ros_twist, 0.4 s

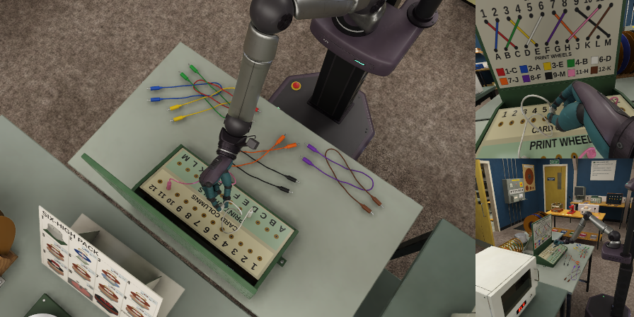R 721 12 971, 51 62 -60, 86 -37 36, 1, tips 15 36 124, 16 58 126, 7 45 62, -11 43 56, -22 42 51. Base. Camera 908 222 2192, -25 -20 -95, -61 80 -1

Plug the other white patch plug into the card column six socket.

twist: {linear: {x: 0.031, y: 0.001, z: -0.030}, angular: {x: 0.03, y: 0.01, z: 0.03}}
gripper: {position: 0.000}
thumb: {thumb_x: 0.000, thumb_y: 0.000, thumb_z: 0.000}
index: {index_x: 0.000, index_y: 0.000, index_z: 0.000}
middle: {middle_x: 0.000, middle_y: 0.000, middle_z: 0.000}
ring: {ring_x: 0.000, ring_y: 0.000, ring_z: 0.000}
little: {little_x: 0.000, little_y: 0.000, little_z: 0.000}
cmd_vel: {linear: {x: 0.000, y: 0.000}, angular: {z: 0.000}}
